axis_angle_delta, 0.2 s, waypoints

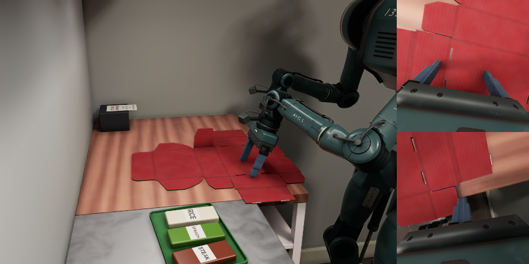R 369 -267 20, 33 2 -94, 9 -100 1, 0. L 459 14 17, 37 3 -93, 10 -100 0, 100. Base. Camera 655 1067 508, -4 -94 -34, -100 4 0

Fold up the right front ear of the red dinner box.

right position: -0.1 3.0 3.9; rotation: 0.94 0.19 0.30 1.0; gripper: 0.0
left position: -0.1 0.0 -1.1; rotation: -0.58 0.76 0.30 1.0
base: 0.0 0.0 0.0
